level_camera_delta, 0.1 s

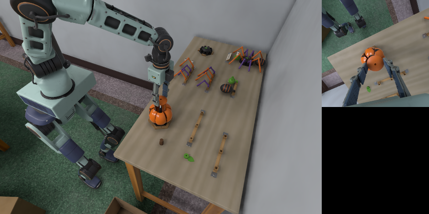R 7 612 579, 1 100 0, 57 -1 82, 56. Base. Camera 1569, 1 76 65, 100 -1 0

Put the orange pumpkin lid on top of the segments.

R499504489500500500484
